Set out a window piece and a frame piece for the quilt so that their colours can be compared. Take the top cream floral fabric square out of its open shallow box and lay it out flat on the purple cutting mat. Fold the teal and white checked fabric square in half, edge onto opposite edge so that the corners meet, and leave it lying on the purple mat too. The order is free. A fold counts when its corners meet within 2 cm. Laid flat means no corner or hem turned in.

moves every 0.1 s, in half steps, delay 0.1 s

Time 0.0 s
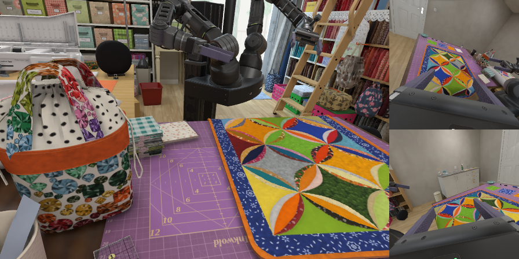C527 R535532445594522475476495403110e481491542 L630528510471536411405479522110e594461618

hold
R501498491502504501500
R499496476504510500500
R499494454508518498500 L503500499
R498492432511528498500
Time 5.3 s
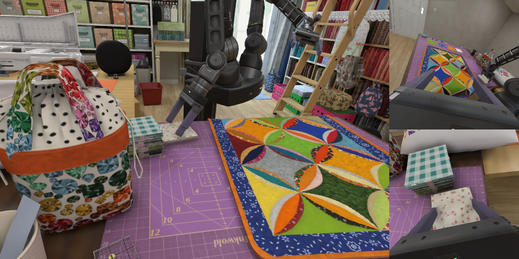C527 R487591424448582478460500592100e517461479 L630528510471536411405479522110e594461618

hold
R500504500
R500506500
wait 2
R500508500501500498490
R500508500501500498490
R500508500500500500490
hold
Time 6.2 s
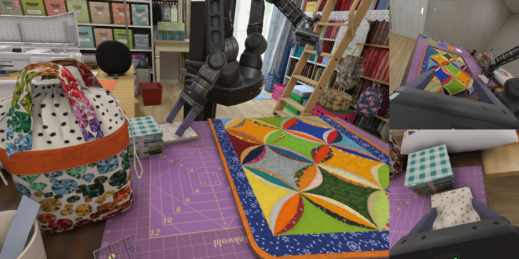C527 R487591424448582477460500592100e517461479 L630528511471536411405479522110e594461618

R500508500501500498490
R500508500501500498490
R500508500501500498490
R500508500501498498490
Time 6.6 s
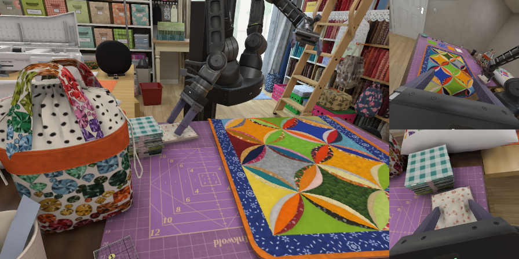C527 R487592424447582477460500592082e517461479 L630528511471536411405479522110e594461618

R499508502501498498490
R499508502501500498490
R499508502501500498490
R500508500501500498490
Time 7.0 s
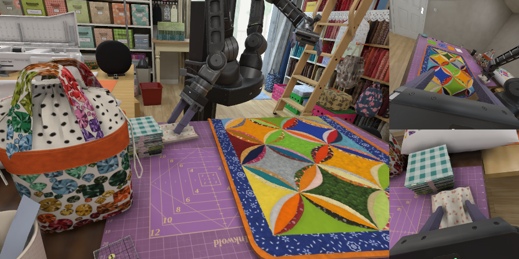C527 R487592424448582477460500592064e517461479 L630528511471536411405479522110e594461618

R500508500501500498490
R500508500500500500490
R499508502500500500490
R502508501501500498490
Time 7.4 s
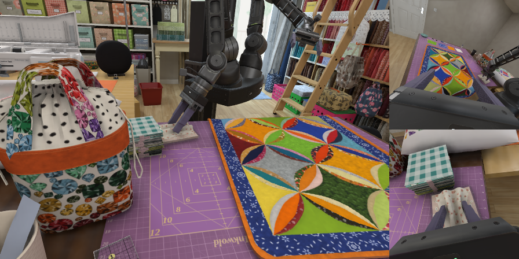C527 R487592424447582477460500592046e517461479 L630528511471536411405479522110e594461618

R500508500501500498490
R500508500501500498490
R500508500501500498490
R500508500501500498490
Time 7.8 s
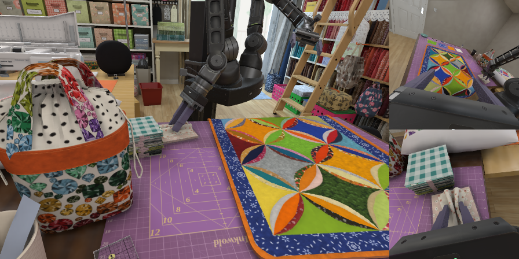C527 R487592424448582477460500592029e517461479 L630528511471536411405479522110e594461618

R499508502501500498490
R499508502501500498490
R499508502501500498490
R500508500501500498494
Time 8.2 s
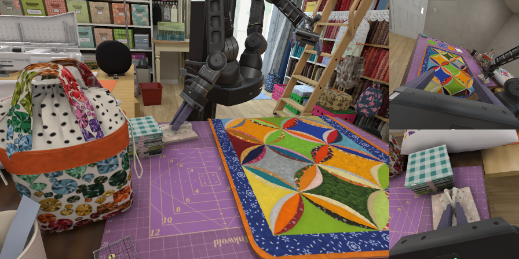C527 R487592424448582477460500592011e517461479 L630528511471536411405479522110e594461618

R500508500501500498494
hold
hold
R501494503
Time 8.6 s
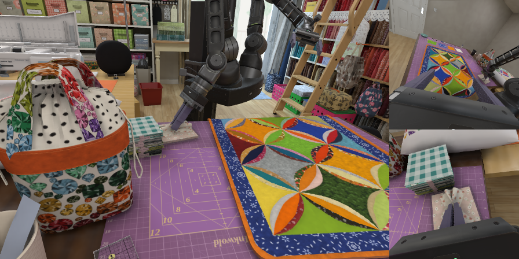C527 R487592424448582477460500592005e517461479 L630528511471536411405479522110e594461618

R503478502500498500490
R504454498
R510438492
R521446471501502503500
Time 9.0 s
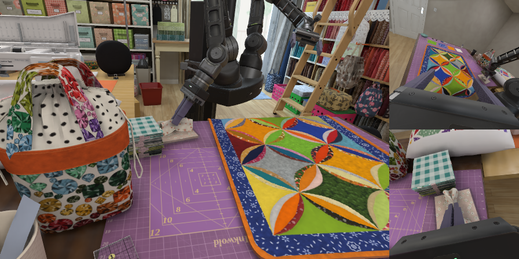C527 R488583424448582476459501591003e514459489 L630528510471536411405479522110e594461618

R530464446500502504500
R541482422498500506500
R545494408497500508500
R538502403495500508500 L500500500
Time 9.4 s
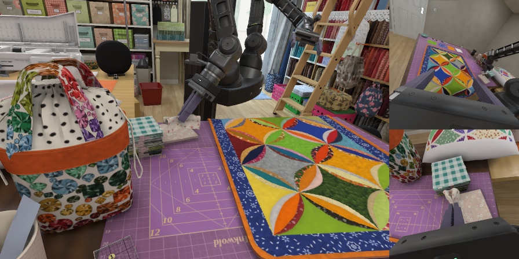C527 R496578408444580477461499592003e519461478 L630528510471536411405479522110e594461618

R526504405496498507500
R503506407497498505500
R483510408497498505500
R472512411495500504500
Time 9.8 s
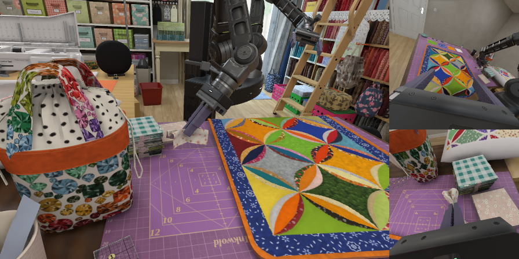C527 R498579389441577475460499592003e526465466 L630528510471536411405479522110e594461618

R469512418495500504500
R474508441
R482504462498498503500
R489500484
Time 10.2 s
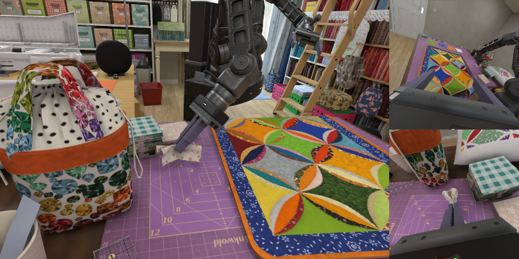C527 R493582373439575474460500592003e531473454 L630528510471536411405479522110e594461618

hold
hold
hold
hold
hold
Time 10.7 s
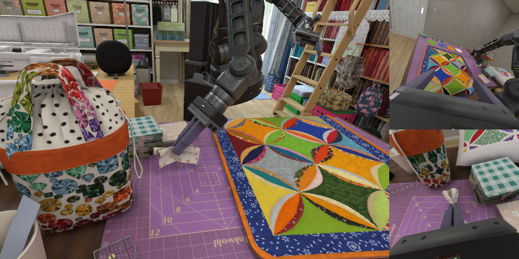C527 R492582372439574473460500592003e531474453 L630528510471536411405479522110e594461618

R499496502
hold
hold
R501498503
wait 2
R499512502
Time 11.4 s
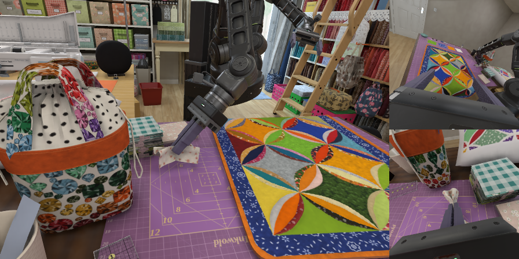C527 R492582372439574473460500592003e531474453 L630528510471536411405479522110e594461618

R499530502
R499542502
R501546503
R501542503
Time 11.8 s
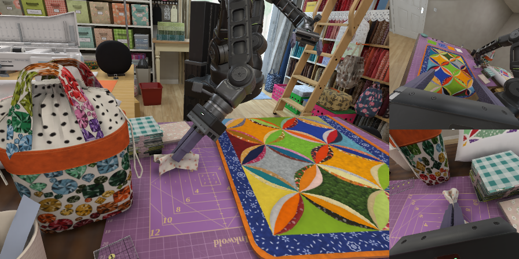C527 R492589372439574473460500592003e532477450 L630528510471536411405479522110e594461618

R499534502500500500540
R499516502500500500540
R501504503499500497540
R499506502501500498540
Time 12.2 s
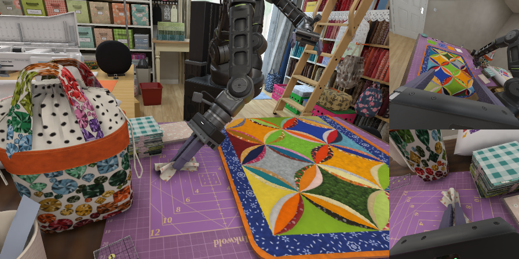C527 R492594372438574473460500592012e534480446 L630528510471536411405479522110e594461618

R498504503501500498540
R500504504500500500540
R501504503500500500540
R501504503501500498540
